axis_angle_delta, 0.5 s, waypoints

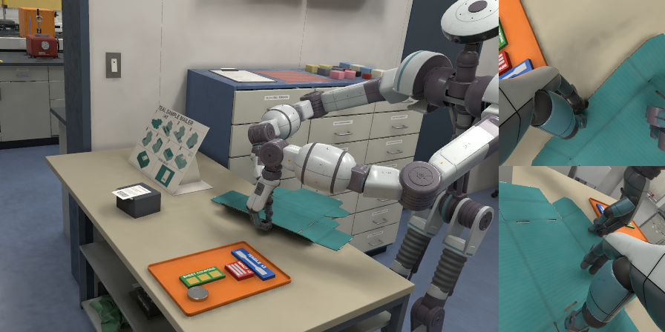R 624 -327 43, 0 0 -100, 53 85 0, 90, tips 21 3 153, 30 113 154, 6 113 155. L 700 -160 51, -55 -8 -83, -82 -13 56, 0, tips 22 -61 149, 30 -79 153, 5 -76 154. Base. Camera 1571 1039 759, -51 -79 -33, -85 51 9

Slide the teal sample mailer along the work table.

right position: -1.7 4.0 2.7; rotation: -0.02 0.00 1.00 2.4; gripper: 8.9; thumb: 0.0 0.0 0.0; index: 0.0 0.1 0.0; middle: 0.0 0.0 0.0
left position: 0.1 5.3 -0.1; rotation: -0.04 -0.01 -1.00 4.7; thumb: 0.3 -2.4 -1.3; index: 0.0 1.7 -0.7; middle: 0.1 1.0 -0.4
base: 0.0 0.0 0.0
